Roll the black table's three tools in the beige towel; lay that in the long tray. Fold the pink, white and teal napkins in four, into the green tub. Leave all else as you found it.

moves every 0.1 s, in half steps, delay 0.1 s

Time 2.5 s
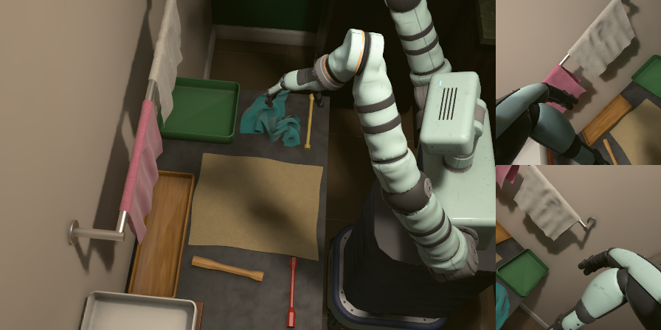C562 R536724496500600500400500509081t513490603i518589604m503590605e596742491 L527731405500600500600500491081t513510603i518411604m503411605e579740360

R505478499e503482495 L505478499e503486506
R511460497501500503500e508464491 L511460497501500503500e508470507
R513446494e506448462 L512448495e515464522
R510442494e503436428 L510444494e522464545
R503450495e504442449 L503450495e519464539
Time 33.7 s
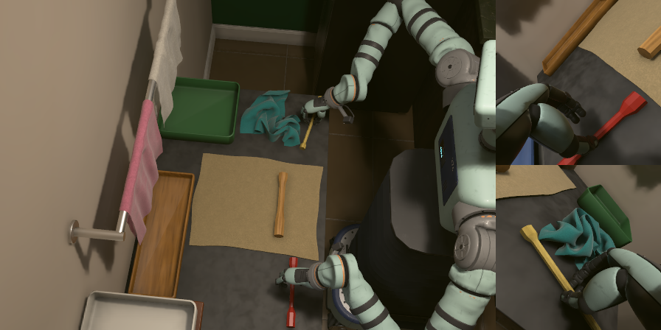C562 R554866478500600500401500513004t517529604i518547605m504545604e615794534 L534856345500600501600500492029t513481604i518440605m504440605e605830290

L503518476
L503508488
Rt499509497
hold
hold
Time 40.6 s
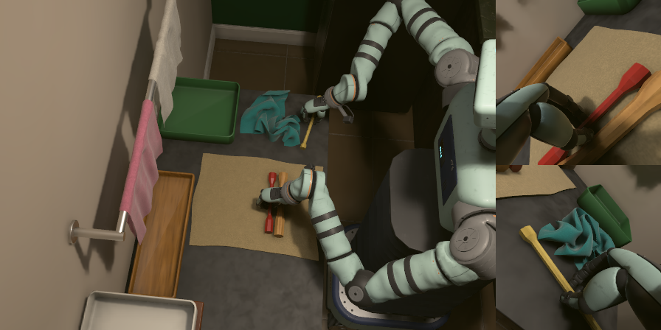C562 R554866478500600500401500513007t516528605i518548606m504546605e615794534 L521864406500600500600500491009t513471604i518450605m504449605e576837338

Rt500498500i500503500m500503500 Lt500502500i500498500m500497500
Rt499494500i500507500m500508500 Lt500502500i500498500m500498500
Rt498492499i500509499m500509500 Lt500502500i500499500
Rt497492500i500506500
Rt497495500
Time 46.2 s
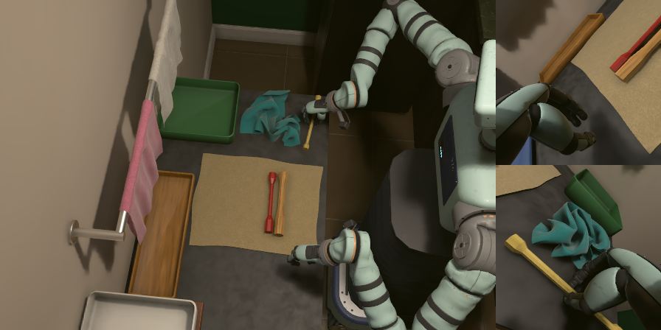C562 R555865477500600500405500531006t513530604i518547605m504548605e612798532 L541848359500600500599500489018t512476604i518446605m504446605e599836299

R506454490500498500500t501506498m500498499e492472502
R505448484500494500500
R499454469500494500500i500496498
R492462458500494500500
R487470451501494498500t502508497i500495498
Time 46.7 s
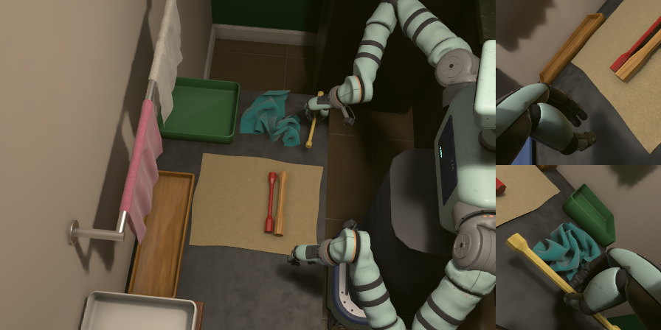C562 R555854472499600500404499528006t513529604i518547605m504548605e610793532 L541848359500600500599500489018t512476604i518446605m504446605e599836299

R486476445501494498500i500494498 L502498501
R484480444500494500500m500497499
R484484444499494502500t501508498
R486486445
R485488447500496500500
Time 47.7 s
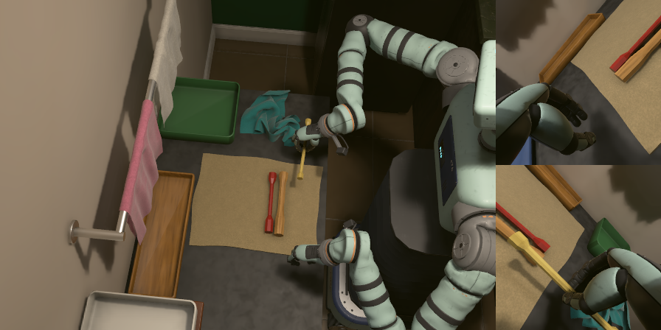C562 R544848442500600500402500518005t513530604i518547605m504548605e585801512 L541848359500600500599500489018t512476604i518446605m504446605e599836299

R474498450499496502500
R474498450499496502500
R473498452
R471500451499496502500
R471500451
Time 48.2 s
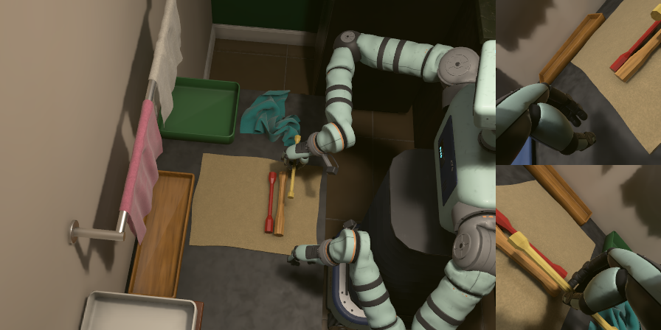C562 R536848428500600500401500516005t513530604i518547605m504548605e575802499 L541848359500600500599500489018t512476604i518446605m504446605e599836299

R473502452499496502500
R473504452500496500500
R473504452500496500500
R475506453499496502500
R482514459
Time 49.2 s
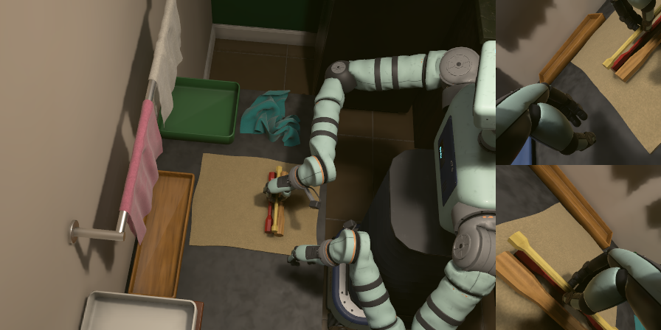C562 R525855406500600501401500511005t513530604i518547605m504548605e569807476 L541848359500600500599500489018t512476604i518446605m504446605e599836299

hold
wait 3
R502496504
hold
hold
hold
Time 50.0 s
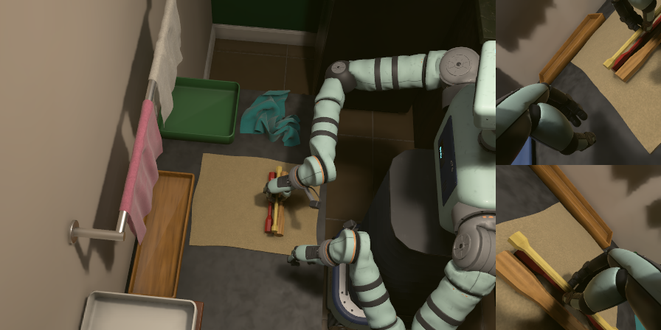C562 R525855407500600500401499511005t513530604i518547605m504548605e569807477 L541848359500600500599500489018t512476604i518446605m504446605e599836299

R501500503
R501506503
R501510503
R501510503
R503510502
R503508502
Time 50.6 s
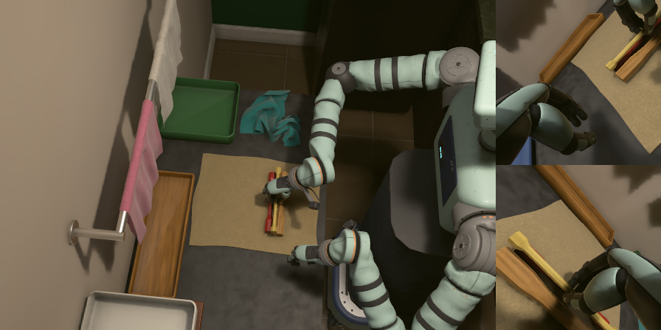C562 R524858407500600500401500511005t513530604i518547605m504548605e569808477 L541848359500600500599500489018t512476604i518446605m504446605e599836299

R501506503
R501504503
hold
hold
hold
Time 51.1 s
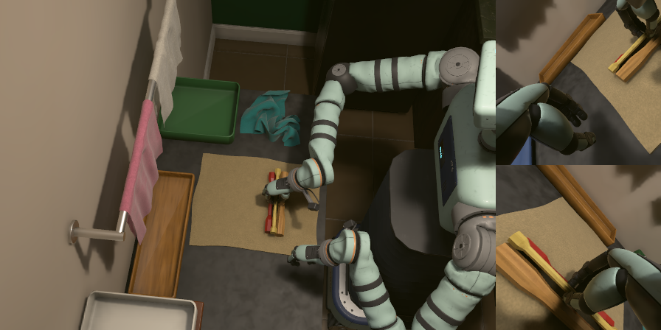C562 R524860407500600500401499511005t513530604i518547605m504548605e570809477 L541848359500600500599500489018t512476604i518446605m504446605e599836299

Rt500504499i499497499m500498499
Rt500499500i500499500m500499500
Ri500501500m500501500
Rt500498500i500502500m500502500
Rt500498500i500503500m500503500
Rt500497500i500503500m500503500
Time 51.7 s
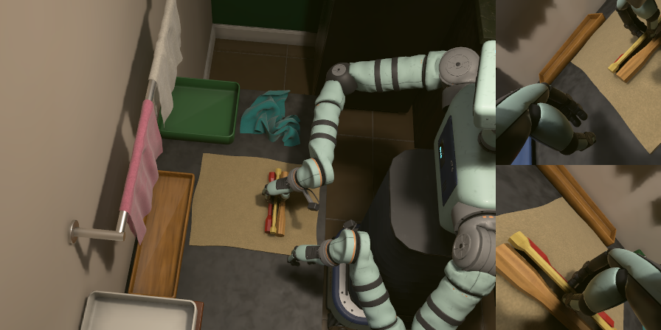C562 R524860407500600500401499511008t513528604i518549605m504549605e570809477 L541848359500600500599500489018t512476604i518446605m504446605e599836299

Rt500495500i500503500m500504500
hold
Rt500496500
Rt500497500
hold
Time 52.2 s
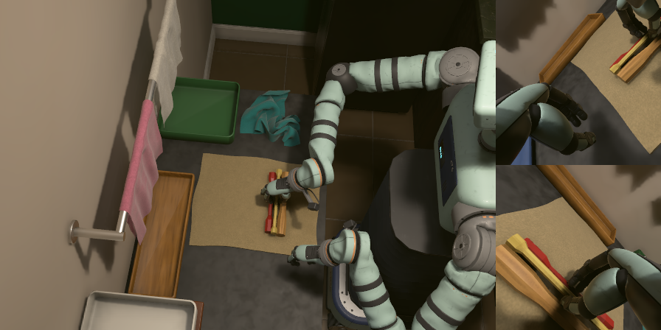C562 R524860407500600500401499511016t513524604i518552605m504554605e570809477 L541848359500600500599500489018t512476604i518446605m504446605e599836299

hold
hold
hold
Rt501499501
hold
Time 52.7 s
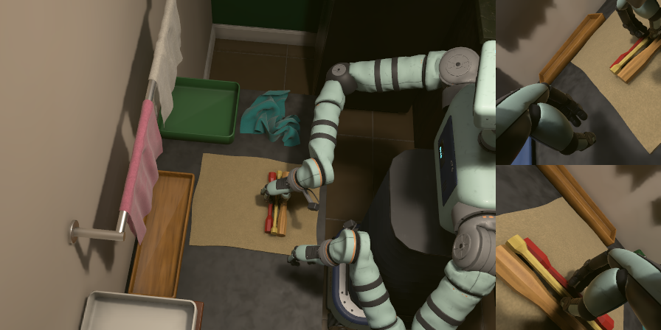C562 R524860407500600500401500511018t513523604i518552605m504554605e570809477 L541848359500600500599500489018t512476604i518446605m504446605e599836299

hold
Rt501500500
hold
hold
Rt500501500
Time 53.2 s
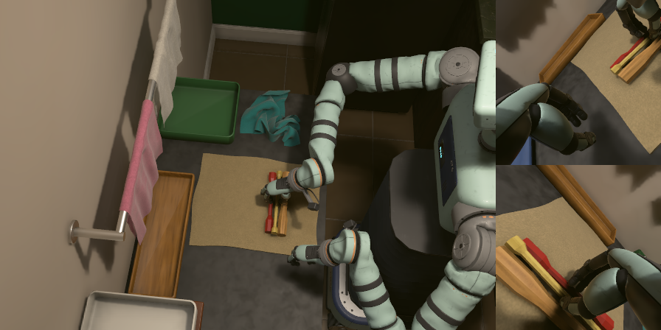C562 R524860407500600500401500511017t514523604i518552605m504554605e570809477 L541848359500600500599500489018t512476604i518446605m504446605e599836299

hold
Rt499501500
Rt499500500i500502500m500501500 Lt500502500i500498500m500498500
R502486501t499494500i500508500m500507500 L505496503t500506500i500494500m500494500
R503470502 L506498506
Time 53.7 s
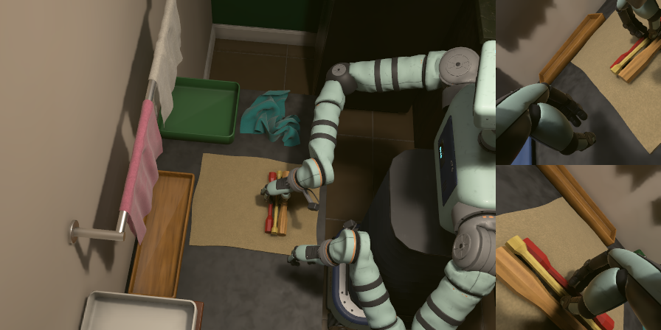C562 R524860407500600500401499511017t514524604i518553605m504554605e570809477 L541848359500600500599500489019t512477604i518445605m504445605e599836299

R510460506 L511500516
R520456514 L519502527502498501500
R533466526 L520502533501498503500
R546482536501502503500e508490542 L519502534499498502500
R555492541 L516502532499496502500
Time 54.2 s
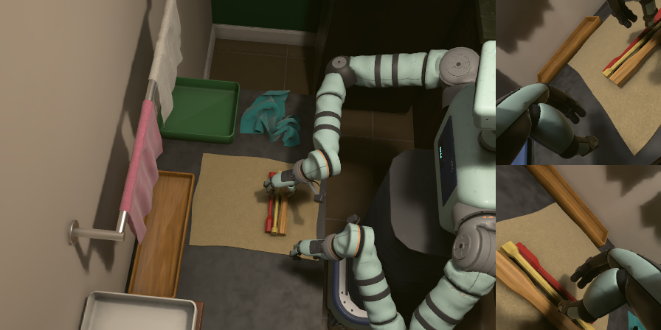C562 R528851410499600500401499510030t513518604i518560605m504561605e569806481 L544849364499600501599501490030t512482604i518440605m504440605e599839303

R557494541 L514502531501496503500
R556496540500502500500 L512502530
R557498538502502501500 L513504529500498500500
R559502534 L513510529501496503500
R558508532501500503500 L515514530
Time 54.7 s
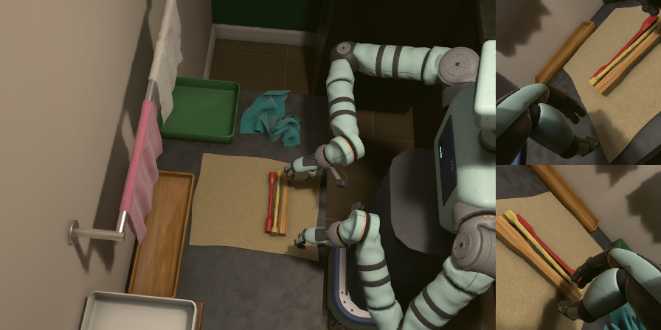C562 R543850421497600500401497512030t513518604i518560605m504561605e574805493 L547850372498600500600502493030t512482604i518440605m504440605e597843310

R550518525 L514518527501498503500
R539528516502502501500 L512524523501498503500e503504506
R529528510 L509522517499498502500e502502501
R520522505 L507516509
R511512502500500500500 L504508505
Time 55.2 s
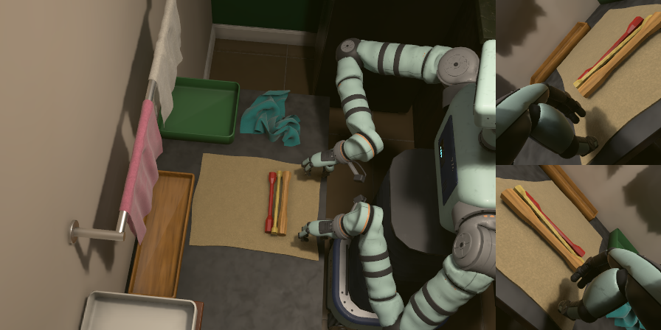C562 R555856427495600501401495513030t513518604i518560605m504561605e578810498 L550857379495600500600505495030t512482604i518440605m504440605e599846314

L503500502502500501500
hold
hold
hold
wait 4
R501502498 L500502500
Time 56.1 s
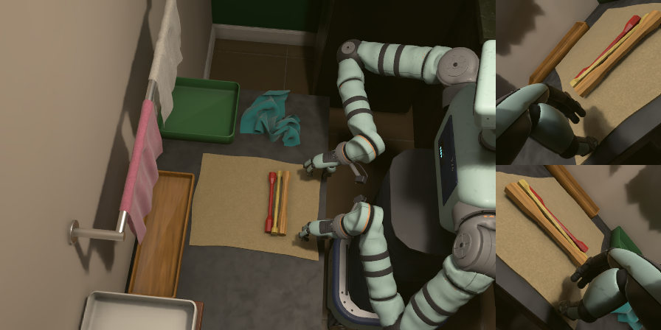C562 R556858427495600501401495513030t513518604i518560605m504561605e579811499 L550858379495600501600505496030t512482604i518440605m504440605e599846314

R501508498 L500508500
R502514501 L500512500
R502516501 L500516500
R502518501 L500518500
R502518501 L500518500
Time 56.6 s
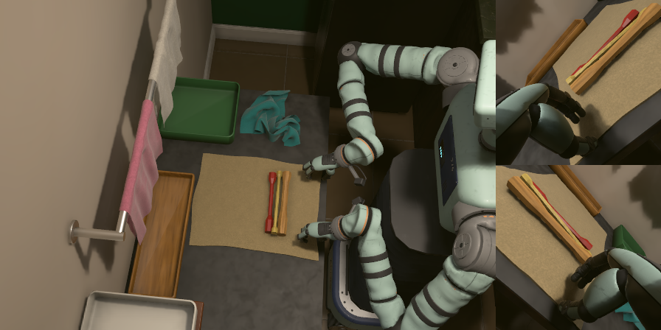C562 R555861427495600501401495513030t513518604i518560605m504561605e580813498 L550862379495600501600505496030t512482604i518440605m504440605e600845313

R503516499 L500516500
R501512498 L500512500
R500508500 L502508501
R502506501 L503506499
hold
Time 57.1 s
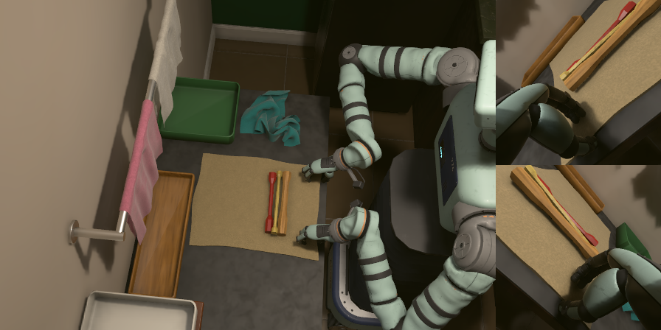C562 R555865427495600501401495513030t513518604i518560605m504560605e581815498 L549865380494600501600506496030t512482604i518440605m504440605e600845311

L500504500i500500501m500500501
Ri499500500 Lt500501501
Rt499499500
Rt499502500i500497500m500498500 Lt500499501i500503500m500502500
Rt500504500i500495500m500496500 Lt500495500i500506500m500505500
Li500506500
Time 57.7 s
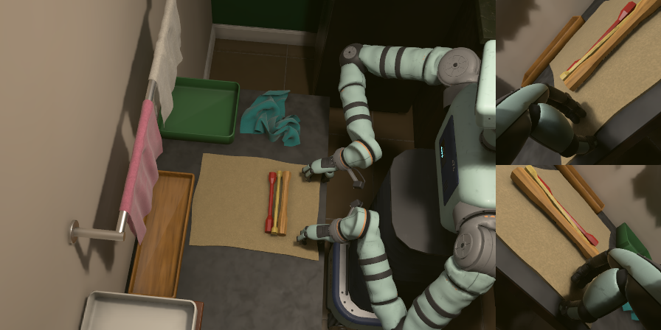C562 R555865427495600501401495512029t513519604i518560605m504560605e581815498 L549865379494600501600506496028t512482605i518441606m504441605e600845311

Ri500495500m500496500 Lt500494500i500507500m500505500
Rt500505500i500494500m500496500 Lt500494500i500507500m500505500
Ri500494500m500496500 Lt500494500i500508499m500505500
Rt500505500i500493499m500496500 Lt500493500i500509499m500505500
Rt500505500i500493499m500496500 Lt500493500i500504499m500505500
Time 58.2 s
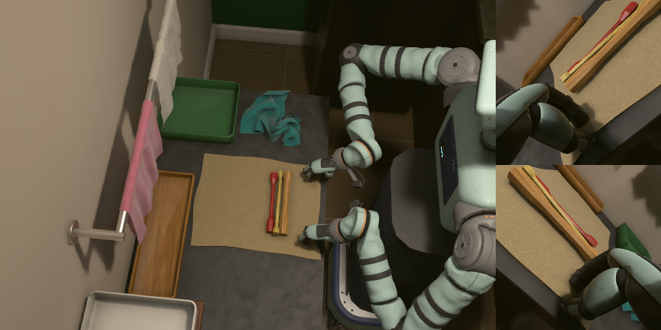C562 R555865427494600501401494513020t513522605i518554606m504555605e581815498 L549865380494600501600506496016t512477605i518448606m504448605e600845311

Rt500505500i500493499m500496500 Lt500492499m500505500
Rt500505500m500496500 Lt500491499m500505500
Rt500506500i500495500m500496501 Lt500491499m500505500
Rt500506500i500495500m500496501 Lt500492499m500505500
Rt500507499i500494500m500495500 Lt500491499m500500499
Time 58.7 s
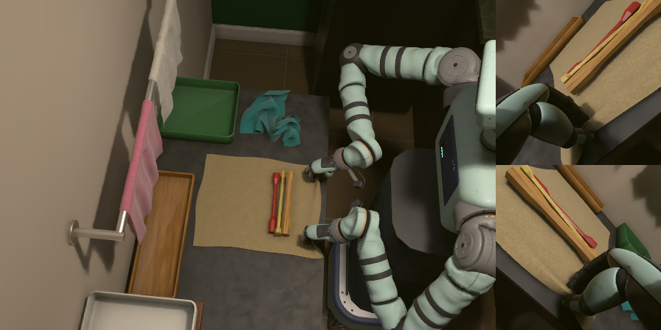C562 R555865427494600501401494513009t513527605i518548606m504549605e581815498 L549865380494600501600506495007t512472606i518451605m504453606e600845311

Rt499507499i500493499m500494500 Lm500500499
Rt499508499i500498499m500494500 Lt501489497i500504499m500504499
Rt500503499m500496500 Lt502483494i499509497m500507498
Rt501509497i499492497m500497498 Lt502479491i499512496m500509497
Rt501515495i499487496m500495497
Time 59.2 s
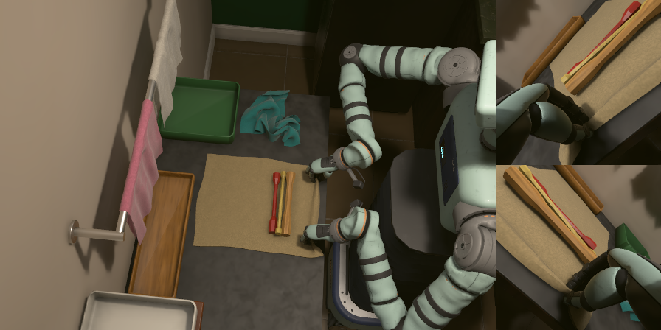C562 R555865427494600501401494513003t513530605i518546606m503545606e581815498 L549865380494600501600506495002t513468605i518453605m504455605e600845311

Rt502520493i498485495m500494497
Rt502519493
Ri499487494
hold
hold
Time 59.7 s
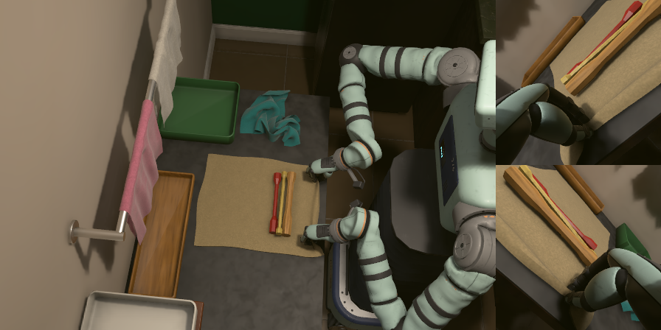C562 R555865427494600501401494512000t512531605i517543606m503544605e581815498 L549865380494600501600506496001t513469605i518454605m503456605e600845311

hold
hold
R500498500499498497500 L503496499499502497500
R498488499500498496500 L500488500499504495500
R493478500500496493500e489476503 L497478501500506493500e481492501
R490470501500496493500e487466506 L496470500500508493500
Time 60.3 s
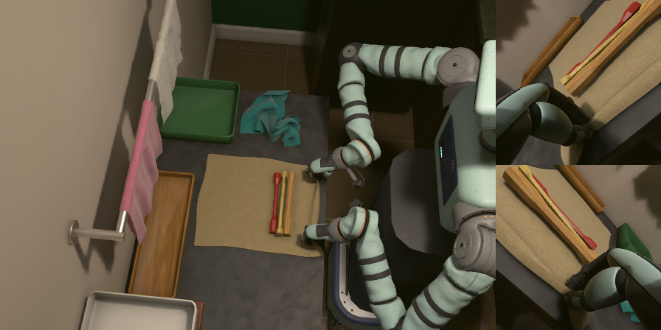C562 R555864427496600501401496512000t513532605i520543606m503543605e581814499 L549864380496600500600504494001t513469605i518454605m503456605e600845312

R489468503498498492500 L491468499498506492500
R486468501499498490500 L487468502499502490500
R483470502500500488500 L482470503500500488500
R480472502499500490500 L479474504499500490500
R477476503497500489500 L476476502497500489500
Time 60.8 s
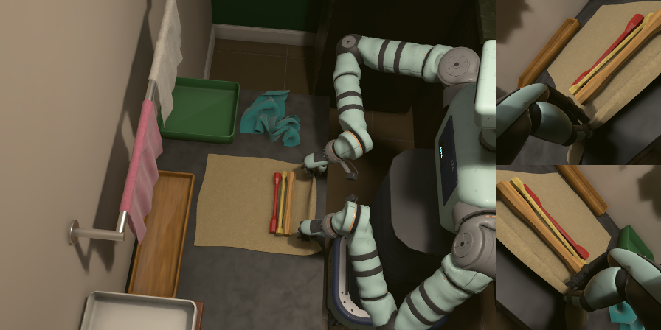C562 R551857427505600500401505510000t513532605i520543606m503543605e578806500 L546857380505600500599495490001t513469605i518454605m503457605e593843315

R475478504498500487500 L476476502498500487500
R473478503500500488500 L475478504500500488500
R473480503500500488500 L473482503499500490500
R473480503497500489500 L473482503497500489500
R473482503497500489500 L473480503500500488500
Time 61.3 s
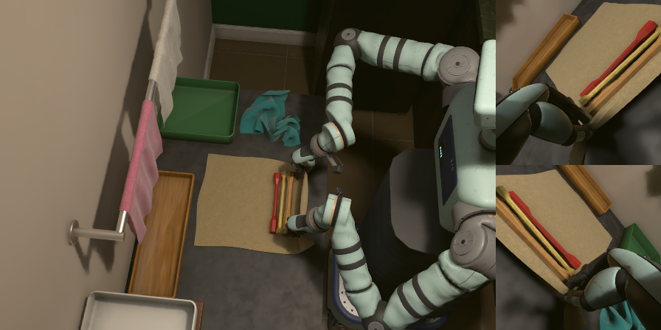C562 R544851428516599499402516509000t513531605i520543606m503543605e576800500 L539852381516599499598484490000t513469605i518454605m503457605e584839320

R475480504499500490500 L473478503499500490500
R476478502499500490500 L475476504499500490500
R476476502499500490500 L476476502499500490500
R477476503499500490500 L476476502499500490500e466464503
R480478502499500490500 L480478502499500490500e466460499
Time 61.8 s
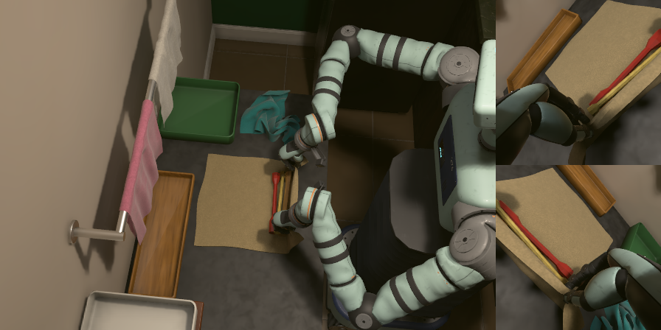C562 R536846429527596497404527509000t513531605i520543606m503543605e574796498 L531846381527596497596473490000t513469605i518455605m503457604e575832323

R483480502500500493500 L483480502500500493500e473466498
R487484502500500496500 L488482500500500496500
R493488500500500496500 L493486500500500496500
hold
hold
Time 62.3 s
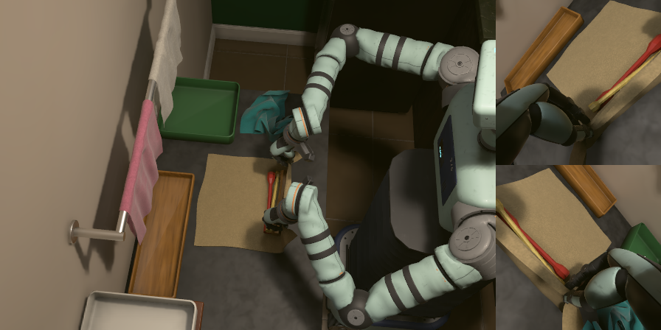C562 R532842429534594497406534509000t513531605i520543606m503543605e572793496 L527842382534594497594466490000t513469605i518455605m503457604e569823322

hold
L503496499
hold
hold
hold
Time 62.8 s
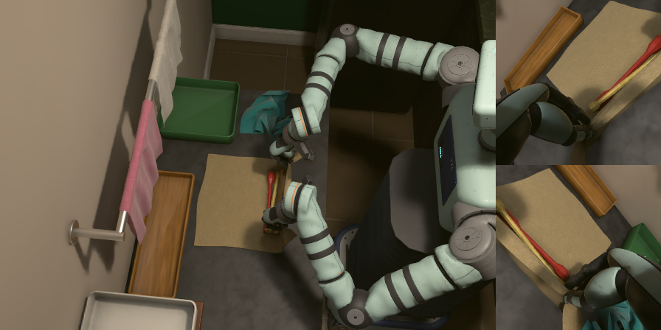C562 R532842429534594497406534509000t513531605i520543606m503543605e572793496 L527842382534594497593466490000t513469605i518455605m503457604e568823322

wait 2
R495498501499500497500 L496498500499500497500
R487500502499500495500 L487500502499500495500
R479502504499500490500 L482502503498500492500
R475504504500500488500 L477504503499500490500
R473506503499500490500 L476506502500500488500
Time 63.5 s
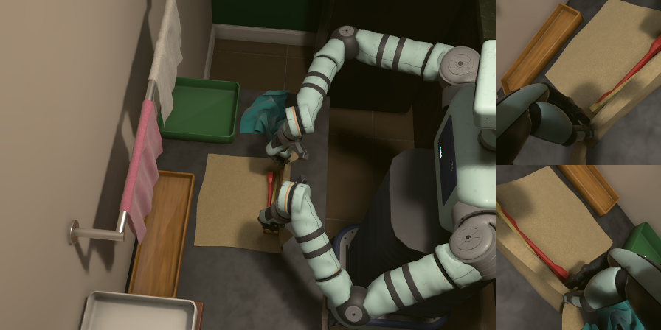C562 R529843429538592496408538509000t513531605i520543606m503543605e571793495 L524843382538592496592462491000t513469605i518455605m503457604e567822324

R473508503497500489500 L477508503500500488500
R476510502498500487500 L478510501498500487500
R477512503500500488500 L480512502498500487500
R477516503500500488500 L480514502499500490500
R480520502499500490500 L482518503499500490500
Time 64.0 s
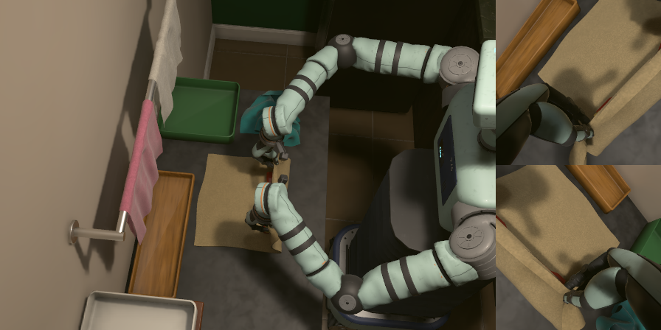C562 R521846430549587495413549508000t513531605i520542605m503543605e569795488 L517846383550587495586450491000t513469605i518455605m503457604e564819331

R485520503499500490500 L483520502499500490500e494502534
R486522504499500490500 L486522501499500490500
R487524502498500492500 L488524500498500492500
R490524501500500493500 L490524501500500493500
R493524500500500493500 L493524500500500493500
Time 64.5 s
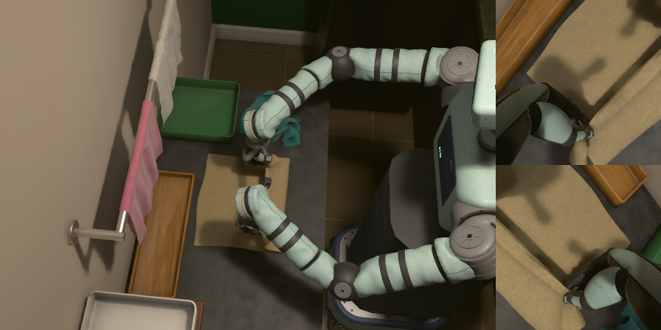C562 R516852431558581494419558508000t513531605i520542605m503543604e567798480 L512853383558581494580441492000t513469605i518455605m503457604e562819338

R496524500499500495500 L495524501499500495500
R497522501500500496500 L497522501499500497500
R499520502500500496500 L500518500499500497500
R500514500 L501514498499500497500
R500508500 L503510499
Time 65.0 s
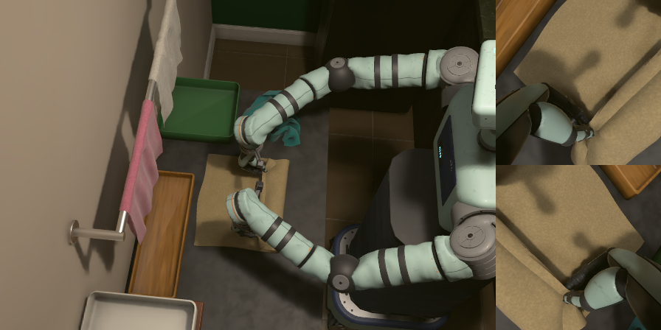C562 R514859431563577494423564508000t513531605i520542605m503542604e566801474 L510860383563577494577437492000t513469605i518455605m503457604e562819342

R503502499500500500500
hold
hold
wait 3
L503496502
hold
